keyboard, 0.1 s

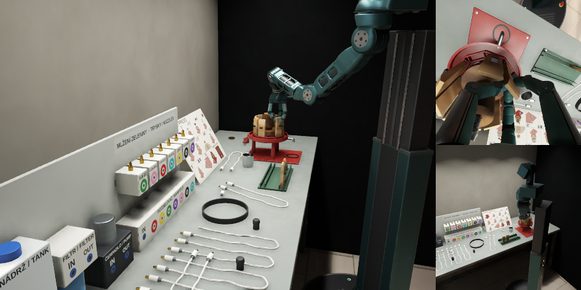R 313 423 1858, -1 99 -11, -42 -11 -90, 7, tips 0 -8 147, 16 9 151, -7 4 148. Base. Camera 637, 0 29 96, 100 1 0

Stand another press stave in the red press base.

> f2 x7
